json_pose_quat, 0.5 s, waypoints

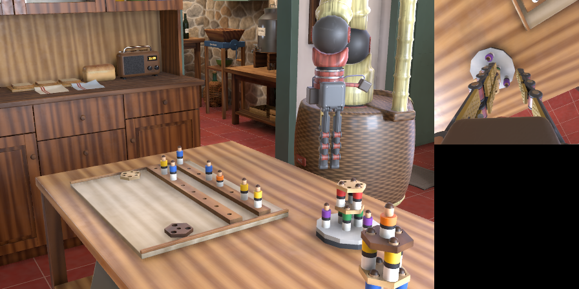R 386 478 175, 0 1 -100, -26 -96 -1, 36. Base. Camera 981 1479 537, -30 -91 -28, -95 32 -2
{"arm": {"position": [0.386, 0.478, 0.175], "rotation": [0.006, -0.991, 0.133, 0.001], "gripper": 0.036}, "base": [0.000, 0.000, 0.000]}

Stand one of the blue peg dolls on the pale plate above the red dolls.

{"arm": {"position": [0.475, 0.303, 0.151], "rotation": [0.002, -0.995, 0.101, -0.002], "gripper": 0.034}}
